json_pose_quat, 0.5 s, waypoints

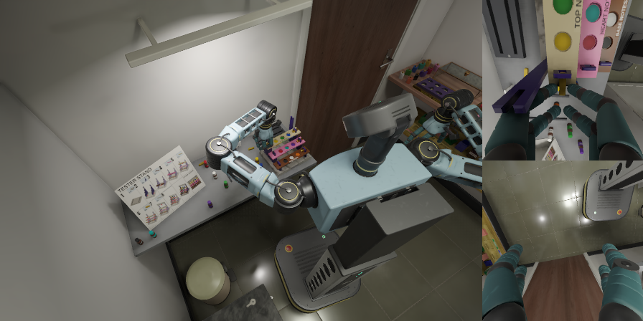R 193 -452 215, 0 0 -100, 2 100 0, 112, tips 19 -66 131, 19 66 131, -19 66 131, -19 -66 131. L 469 171 139, -2 9 -100, -98 -22 0, 12, tips 19 14 130, 19 -15 131, -19 -10 129, -19 9 129. Base. Camera -241 421 1061, 58 -11 -81, -29 -95 -8
{"right": {"position": [0.193, -0.452, 0.215], "rotation": [0.001, 0.008, 1.000, 0.002], "gripper": 0.112, "thumb": [0.019, -0.066, 0.131], "index": [0.019, 0.066, 0.131], "middle": [-0.019, 0.066, 0.131], "ring": [-0.019, -0.066, 0.131]}, "left": {"position": [0.469, 0.171, 0.139], "rotation": [0.029, -0.781, 0.623, 0.035], "gripper": 0.012, "thumb": [0.019, 0.014, 0.130], "index": [0.019, -0.015, 0.131], "middle": [-0.019, -0.010, 0.129], "ring": [-0.019, 0.009, 0.129]}, "base": [0.000, 0.000, 0.000]}

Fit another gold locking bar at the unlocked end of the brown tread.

{"right": {"position": [0.193, -0.453, 0.215]}, "left": {"position": [0.466, 0.185, 0.140], "gripper": 0.016, "thumb": [0.019, 0.016, 0.130], "middle": [-0.019, -0.015, 0.131], "ring": [-0.019, 0.015, 0.130]}}
